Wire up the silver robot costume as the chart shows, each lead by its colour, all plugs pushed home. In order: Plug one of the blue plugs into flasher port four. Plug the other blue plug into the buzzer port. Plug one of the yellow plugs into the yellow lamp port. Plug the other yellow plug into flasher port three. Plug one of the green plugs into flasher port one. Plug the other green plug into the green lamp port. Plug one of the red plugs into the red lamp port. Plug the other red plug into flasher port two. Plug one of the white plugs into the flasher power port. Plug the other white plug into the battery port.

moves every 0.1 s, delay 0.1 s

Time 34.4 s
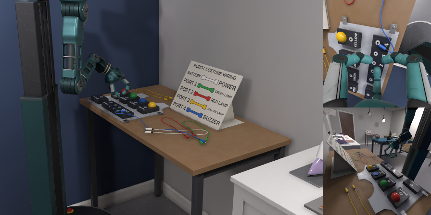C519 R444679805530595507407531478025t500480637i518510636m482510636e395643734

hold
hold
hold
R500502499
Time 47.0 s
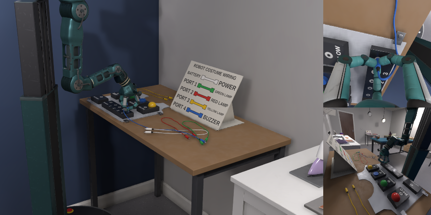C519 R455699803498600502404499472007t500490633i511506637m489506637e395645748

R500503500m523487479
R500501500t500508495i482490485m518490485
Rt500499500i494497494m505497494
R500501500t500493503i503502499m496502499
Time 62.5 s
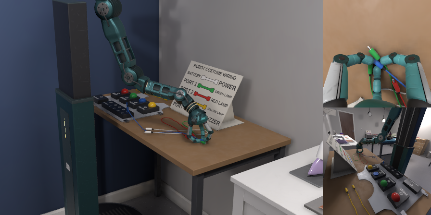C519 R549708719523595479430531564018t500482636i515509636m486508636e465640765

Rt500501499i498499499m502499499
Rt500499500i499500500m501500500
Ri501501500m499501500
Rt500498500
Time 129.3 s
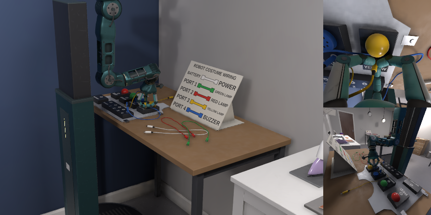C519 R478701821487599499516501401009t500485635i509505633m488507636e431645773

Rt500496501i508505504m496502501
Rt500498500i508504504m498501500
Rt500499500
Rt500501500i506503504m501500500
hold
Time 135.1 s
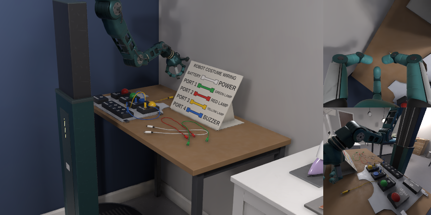C519 R525676894524595519423531444025t500479636i518510636m482510637e462630818

hold
hold
B496500500
B483500500
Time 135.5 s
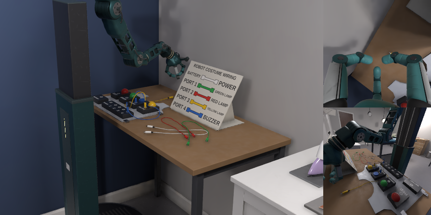C519 R524676894524595519423530443025t500479636i518510636m482510637e462630817

B468500500
B459500500
B460500500
B470500500
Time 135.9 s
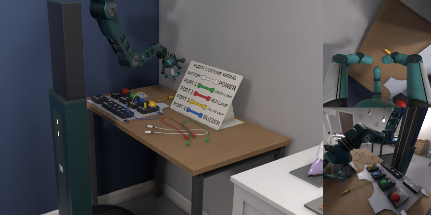C519 R516677889524595518423530443025t500479636i518510636m482510637e453630812

B486500500
hold
hold
hold
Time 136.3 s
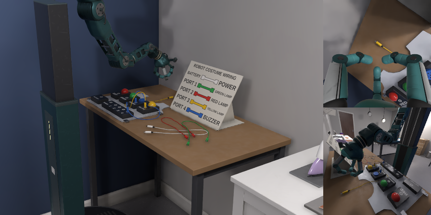C519 R508675884525595519424531444025t500479636i518510636m482510637e446630807

hold
hold
hold
hold
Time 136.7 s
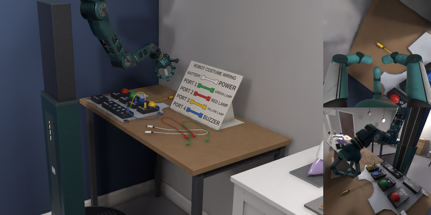C519 R509676884524595519423531444025t500479636i518510636m482510637e446630808

hold
hold
hold
R498501499
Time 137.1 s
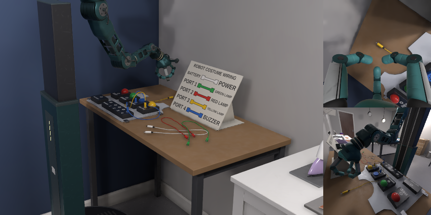C519 R509677885524595519423530443025t500479636i518510636m482510637e446630808

R499509499e500509500
R500518500e500518500
R501523500e500523500
R501521501e500522500
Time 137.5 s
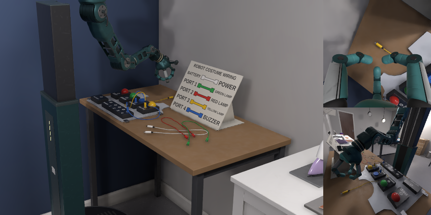C519 R509682884524595519423531444025t500479636i518510636m482510637e446636808

R500516500e500519500
hold
hold
R500500500
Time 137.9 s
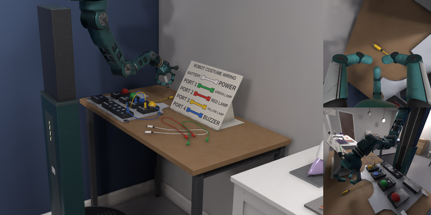C519 R509687884524595519423530444025t500479636i518510636m482510637e446641808

hold
hold
hold
hold
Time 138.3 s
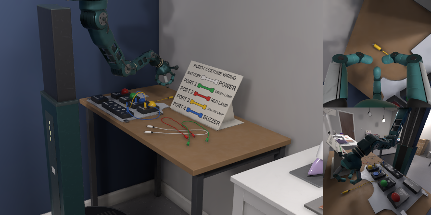C519 R509687884524595519423530444025t500479636i518510636m482510637e446640808

hold
hold
hold
R503509502500499500500
R506519503500498500500
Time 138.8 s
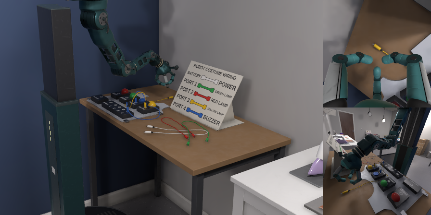C519 R509687884524595519423531444025t500479636i518510636m482510637e446640808

R510530505500497500500
R513537508500496499500
R512537507500496499500
R509531506500497499500
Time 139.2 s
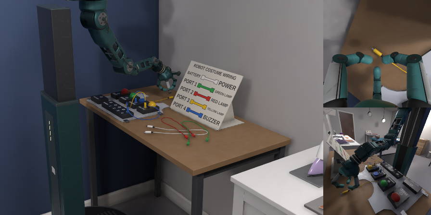C519 R513698887524595519426530440025t500479636i518510636m482510637e450637811

R506521504
R502511502
R500504501
hold
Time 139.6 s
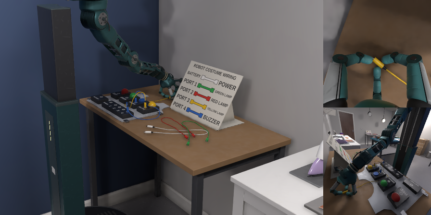C519 R515708889524595520428531438024t500479636i518510636m483510636e456629818

hold
hold
Rt500505500i496498501m504498501
hold
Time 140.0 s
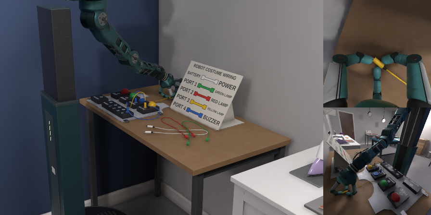C519 R515708889524595520428531438024t500479636i518510636m483510636e456629818

Rt500504500i496498500m504498500
Rt500498501i495497500m505497500
Ri498499500m505497500
Ri500500499
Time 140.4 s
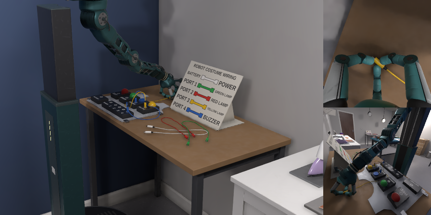C519 R515708889524595520428531438014t500483636i513508637m488507637e456629818

Rt500502499i497499498m502499498
Rt500504498i494497496m504498496
hold
hold
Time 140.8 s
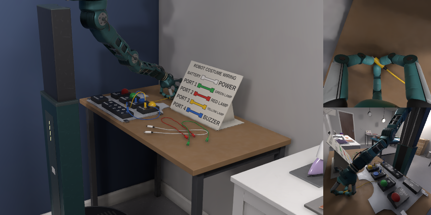C519 R515708889524595520428531438013t500483635i513508636m489506636e456629818

R499490497
R496478495i494497496m505497496
R489468492500500501500
R483463489
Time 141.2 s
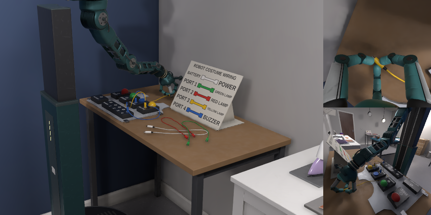C519 R513700887524595520427531439013t500483636i513507636m489506636e451636811

R478461485499500502500
R471461479498500503500
R464462473497501504500
R457466469496502505500
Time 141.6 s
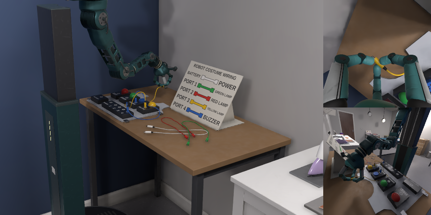C519 R501684878520596518426527438013t500483636i513507636m489506636e442645801

R454472467495502506500
R451479465495502507500
R451483464494503508500
R450488463494503508500
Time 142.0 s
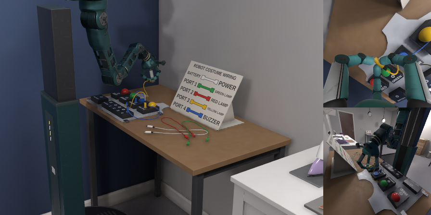C519 R483675865514598513423518439013t500483636i513507636m489506636e436649795

R449492463494503508500
R449497463493503508500
R449501463493503508500
R449505463494503508500
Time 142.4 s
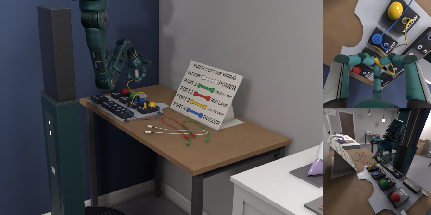C519 R462672849503600504420505440013t500483636i513507636m489506636e428653786

R449509463494503508500
R450514464494503507500
R452518465494503507500
R455523467495503506500i493498496m505498497
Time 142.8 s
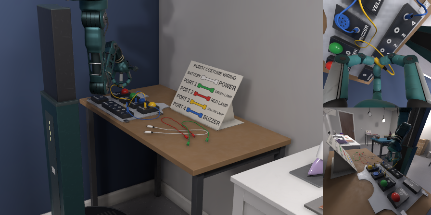C519 R440677833494600497418493443013t500483636i513507636m489506636e422655774

R460526471496502505500i493498496
R469526478i493498496
R479523485498501502500i493498496
R488517491i493498496
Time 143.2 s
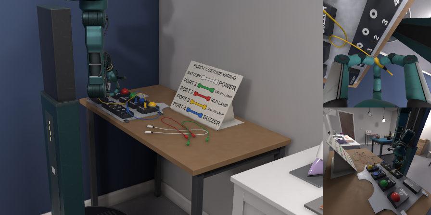C519 R425687822488599492418486445013t500483636i513507636m489506636e421655758

R493511495i493498496m505498497
R496506498i493498496
R498503500500500501500i493498496
Ri493498496
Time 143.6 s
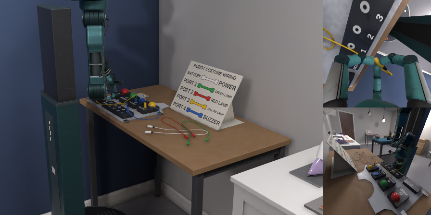C519 R422691820488599491418485446013t500483636i513507636m489506636e422655754

Ri493498496
Ri493498496
Ri493498496m505498496
R501501500t500503498i492498495m506497496
R501509499t500506496i489496492m509496493
R502518499i488496492m510495493
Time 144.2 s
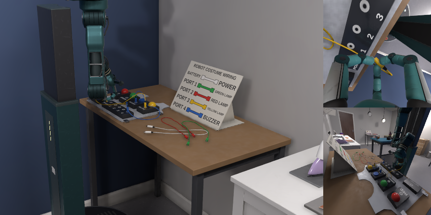C519 R422691820487599491418484446013t500483636i513507636m489506636e422655754

R503520500501501500500i488496492m510495492
R503517501i488496492m510495493
R504513502i488496492m510496493
R505508503i488496492m510496493
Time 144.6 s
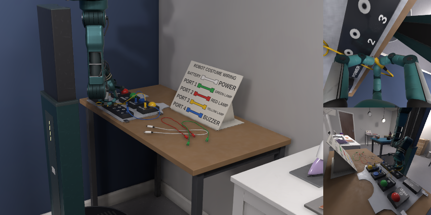C519 R423699820487599492417484446012t500484635i513507636m489506636e422654751

R507503505i488496492m510496493
R509499506501500498500i488496492m510496493
R510497507502500496500t500503498i488496492m510496493
R510496507504500494500t500502499i489494493
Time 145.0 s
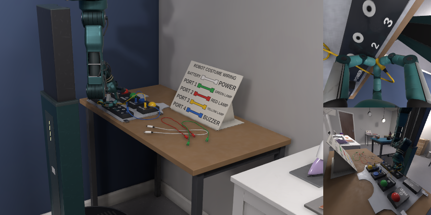C519 R425700821488599492417486446009t500489632i513507636m489506636e421655752

R509495507505500493500
R508497507505500493500t500502500i488493492m511494492
R506499505i487493492
Rm512493492
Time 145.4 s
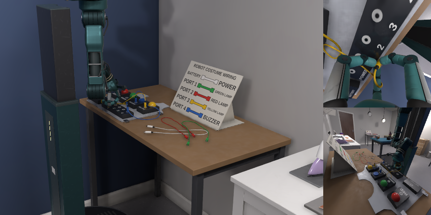C519 R428699823495600497416495446010t500489633i514508637m488507637e422654751

R502501502500500500500
Rt500504497m512493491
Ri486492491
Rt500503498
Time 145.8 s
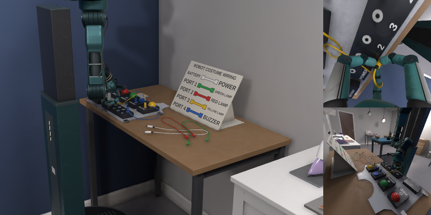C519 R428699823496600497416495445010t500489634i514508637m488507637e422654751

hold
hold
R504501503500500500500m513493491
R506501505
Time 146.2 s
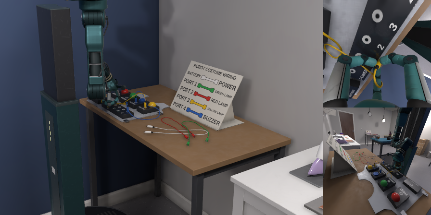C519 R428699823496600497416495445010t500489634i514508637m488507637e422654751

R507499505501500498500
R506496505503500496500
R505492505503500496500t500504497
R504487503
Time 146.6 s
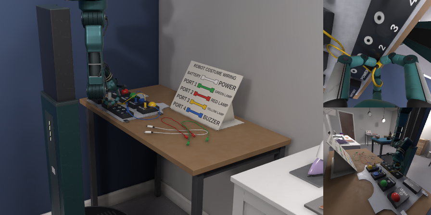C519 R429698823498600499416498445010t500489634i514508638m488507638e422654751

R512485495501506499500
R525488486500513500500t500502499i485491490
R533493480500520500500
R535497479500523500500m514492490
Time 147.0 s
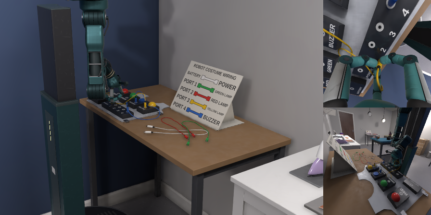C519 R434693822500600500412500453009t500492632i514508638m488507638e421654750

R530500483500520499500
R523502487499515499500
R516503491499510499500
R510503494
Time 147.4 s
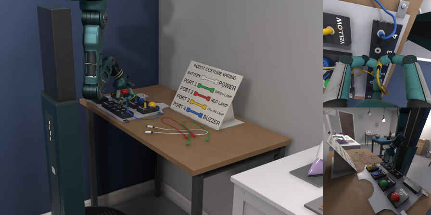C519 R447693814500600500402500479008t500492633i514508639m488507638e417654749

R505502497500502500500
R502501499
R501500500500500499500
hold
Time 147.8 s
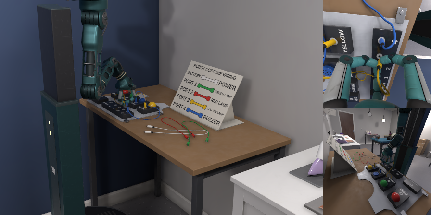C519 R450694813500600500401500484008t500492633i514508639m488507638e416654749

hold
hold
hold
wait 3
R500502500501500497500
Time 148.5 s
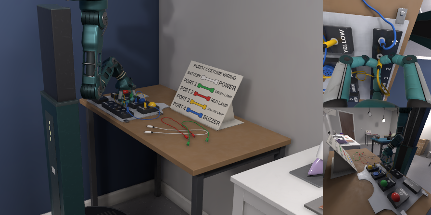C519 R450694813501600500401501484008t500492633i514508639m488507638e416654748

R500503500501500494500
R499504499502500491500
R499504500502500491500
R499505500501500494500
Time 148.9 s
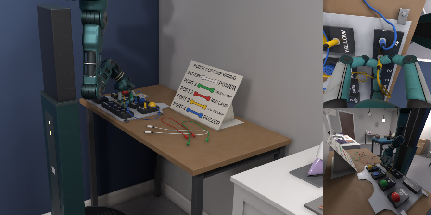C519 R450695813510599502402510484008t500492633i514508639m488507638e418653744

R500504500
R500505500
R500505500
R500505500m512493491
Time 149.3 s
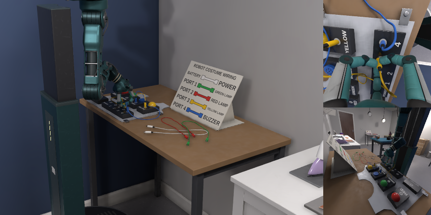C519 R450696813514599503402514484006t500492632i512507638m489506638e418653744

R501506500i487492491
Rt500502499
Ri488493492
hold
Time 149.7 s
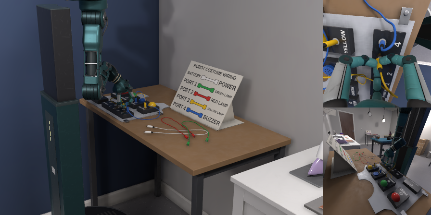C519 R450697813514599503402514484007t500491632i512507637m490506637e418653744

hold
R501502500i488492492
R501499500m511493492
R500495500499500503500m511493492
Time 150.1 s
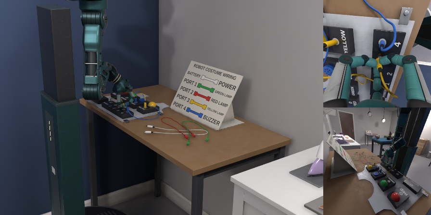C519 R450697813514599503402514484006t500491633i512507637m490506637e418653744

R498492500499500506500t500503498i488492492m511493492
R496493500499500507500i488492492m511492492
R495495499499500508500i488492492m511492492
R496497499498500507500i488492492m511492492
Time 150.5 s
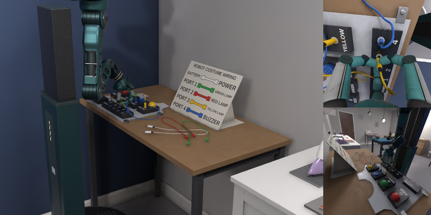C519 R448694813506600501401506484006t500492633i512507638m489506637e417653745

R498498500499500504500i488492492m511492492
R499499500499500502500i488492492m511492492
Ri489492491m511492491
R500500500i489492491m511492491
